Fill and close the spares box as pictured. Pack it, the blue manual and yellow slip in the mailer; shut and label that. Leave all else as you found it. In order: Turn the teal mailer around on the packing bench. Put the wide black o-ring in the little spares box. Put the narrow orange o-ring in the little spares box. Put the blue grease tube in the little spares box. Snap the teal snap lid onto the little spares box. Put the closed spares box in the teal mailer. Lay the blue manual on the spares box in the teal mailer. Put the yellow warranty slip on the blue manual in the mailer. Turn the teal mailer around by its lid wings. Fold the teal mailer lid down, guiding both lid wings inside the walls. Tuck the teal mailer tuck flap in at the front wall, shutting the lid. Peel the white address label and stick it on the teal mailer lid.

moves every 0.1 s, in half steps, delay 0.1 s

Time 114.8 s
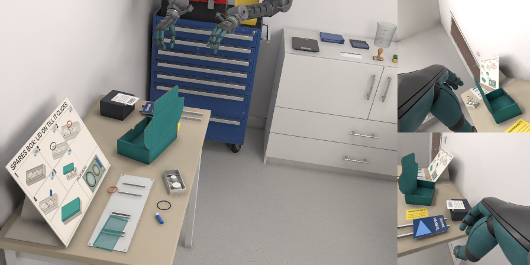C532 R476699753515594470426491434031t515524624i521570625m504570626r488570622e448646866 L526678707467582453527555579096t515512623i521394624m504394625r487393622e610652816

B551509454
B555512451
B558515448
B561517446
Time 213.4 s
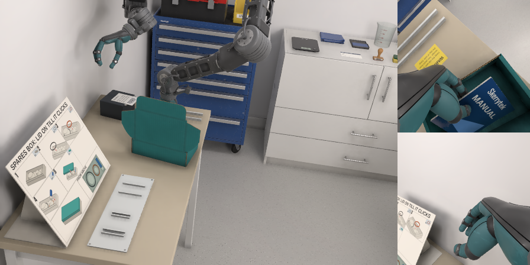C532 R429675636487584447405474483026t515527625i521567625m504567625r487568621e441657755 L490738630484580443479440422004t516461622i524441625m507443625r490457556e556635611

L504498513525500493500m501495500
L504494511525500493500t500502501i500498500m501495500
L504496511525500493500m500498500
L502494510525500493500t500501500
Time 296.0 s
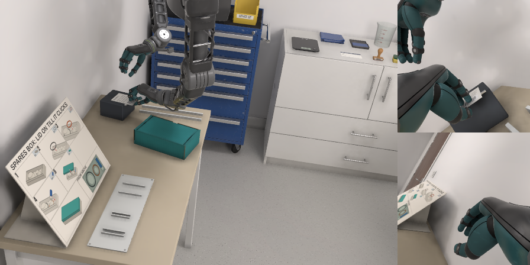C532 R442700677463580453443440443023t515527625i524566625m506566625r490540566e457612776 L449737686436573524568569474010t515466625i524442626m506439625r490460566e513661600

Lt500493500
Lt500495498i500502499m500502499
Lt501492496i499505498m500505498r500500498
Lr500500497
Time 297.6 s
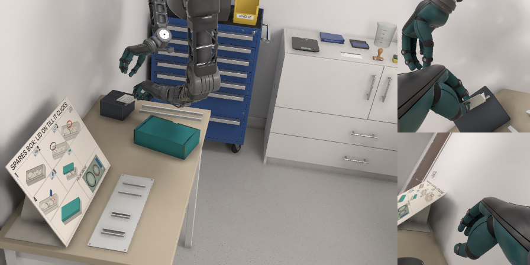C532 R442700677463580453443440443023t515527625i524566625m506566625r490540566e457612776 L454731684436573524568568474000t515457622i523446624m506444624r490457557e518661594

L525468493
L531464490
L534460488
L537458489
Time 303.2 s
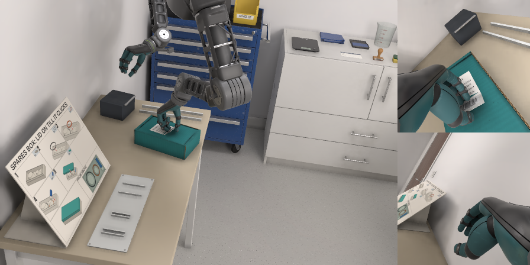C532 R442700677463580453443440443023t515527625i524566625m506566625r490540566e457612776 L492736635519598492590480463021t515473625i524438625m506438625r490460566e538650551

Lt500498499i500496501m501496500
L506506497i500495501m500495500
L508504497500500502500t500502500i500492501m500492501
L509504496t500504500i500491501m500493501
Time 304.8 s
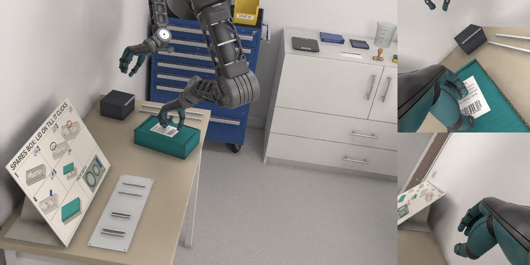C532 R442700677463580453443440443023t515527625i524566625m506566625r490540566e457612776 L493734635501600499592499462041t515481624i524425625m506425626r490460566e542646548

hold
L489508506
L481516509
L483518507
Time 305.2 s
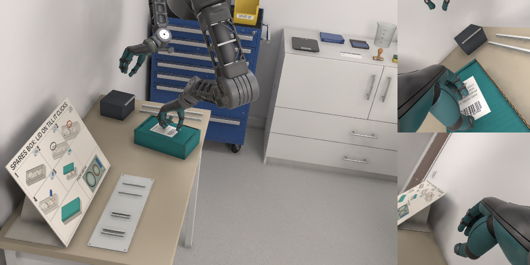C532 R442700677463580453443440443023t515527625i524566625m506566625r490540566e457612776 L492735636501600499593499462040t515481624i524426625m506426626r490460566e542647548

L496518501
hold
hold
hold
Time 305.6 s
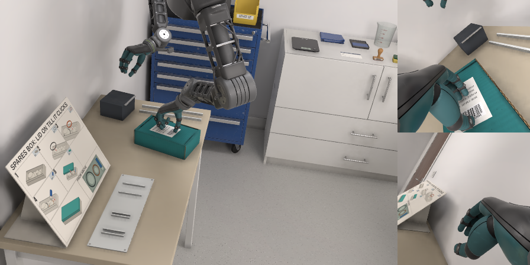C532 R442700677463580453443440443023t515527625i524566625m506566625r490540566e457612776 L490737636500600500592500462040t515481624i524426625m506427625r490460566e541648550

L502496500
L498488500
L487490506
L476500511
L479510508
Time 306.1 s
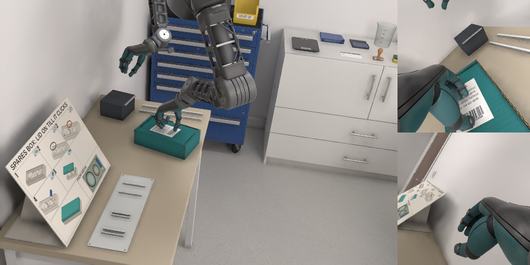C532 R442700677463580453443440443023t515527625i524566625m506566625r490540566e457612776 L489735637501600499592499462040t515481624i524426625m506426626r490460566e540648550

L492516501
hold
hold
L502496500
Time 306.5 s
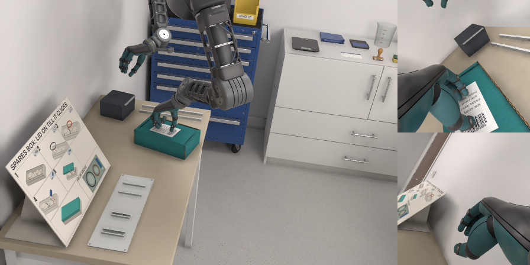C532 R442700677463580453443440443023t515527625i524566625m506566625r490540566e457612776 L486737638500600500592500462039t515481624i524426625m506427625r490460566e539650551

L498488500
L485490507
L476500511
L481510508
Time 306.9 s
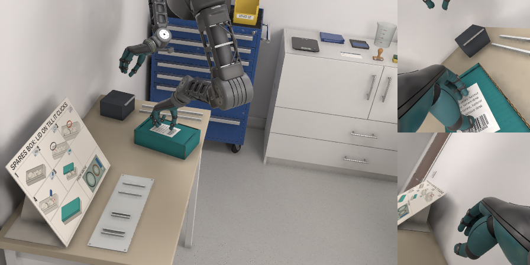C532 R442700677463580453443440443023t515527625i524566625m506566625r490540566e457612776 L485735638501600499592499462040t515481624i524426625m506426626r490460566e538650551

L492516501
L500512498
hold
hold
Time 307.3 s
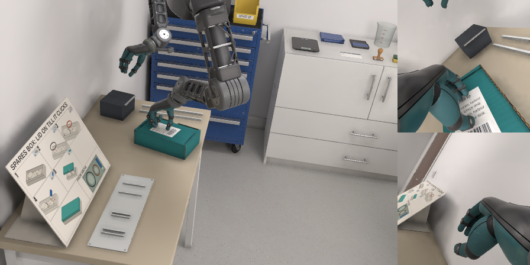C532 R442700677463580453443440443023t515527625i524566625m506566625r490540566e457612776 L482737640500600500592499462039t515481624i524426625m506427625r490460566e536651553

Rt500489499i500511500m500511500 L504488497
Rt500477499i500523500m500523500 L504470497t501506500i500492500m500491501
Rt500468499i500533500m500532500 L502452500502500502500t500518500i500481500m500480500
Rt500474500i500526500m500529500 L504442499503500506500t500526500i500472500m500472500
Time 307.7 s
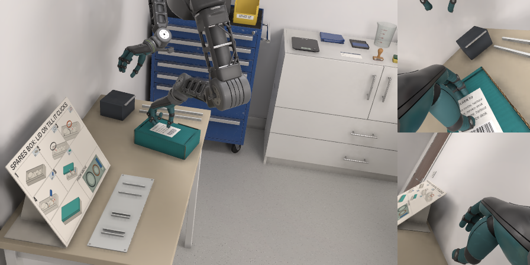C532 R442700677463580453443440443055t515512625i524582626m506582626r490540566e457612776 L483732639501600500592499462047t515484625i524422625m506421626r490460566e537651552

Rt500484499 L513438496504500513500t500522499i500477499m500476499
Rt500492498i500507498 L524440489508500523500t500515498m500487499
Rt500496499i500503499 L530442488511500528500
L532442488512500530500
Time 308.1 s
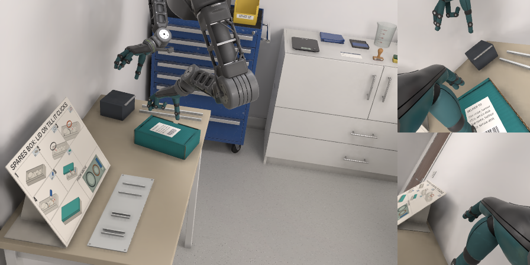C532 R442700677463580453443440443096t515490623i524603625m506606626r490540566e457612776 L486719638488599504592512462096t515510624i524395624m506394625r490460566e542646546

L532442488514500532500
L532442488514500532500
L532442488514500532500
L528444489512500530500
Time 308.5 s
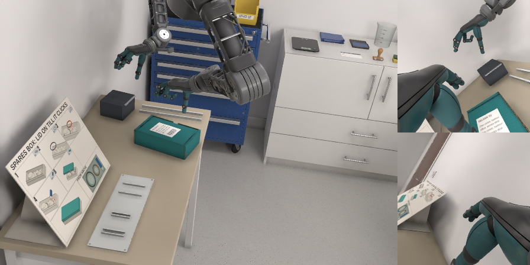C532 R442700677463580453443440443096t515488623i524605625m506606626r490540566e457612776 L491706636466593514586537465096t515512623i524394624m506394625r490460566e548637538

L519466492508500519500
L506490499503500508500
hold
L500500500
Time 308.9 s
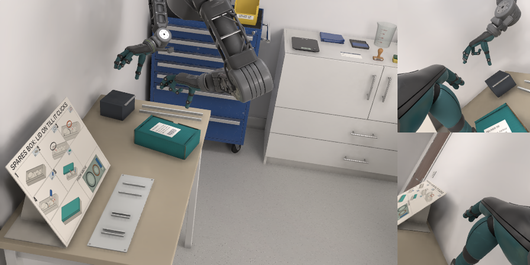C532 R442700677463580453443440443096t515488623i524605625m506606626r490540566e457612776 L494700635456588518581548467096t515512623i524394624m506394625r490460566e548633535

hold
L500500500
hold
hold
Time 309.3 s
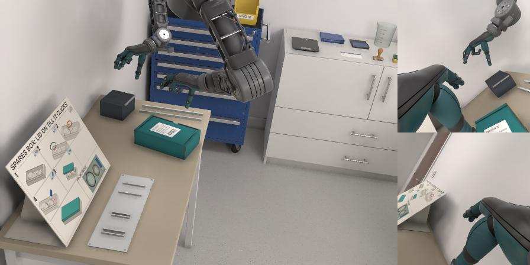C532 R442700677463580453443440443096t515488623i524605625m506606626r490540566e457612776 L494700635456588518581548467096t515512623i524394624m506394625r490460566e548633535

hold
hold
hold
hold
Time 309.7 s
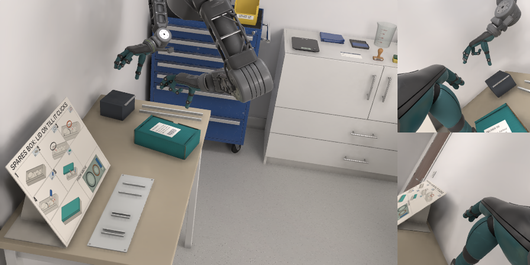C532 R442700677463580453443440443096t515488623i524605625m506606626r490540566e457612776 L494700635456588518581548467096t515512623i524394624m506394625r490460566e548633535

done
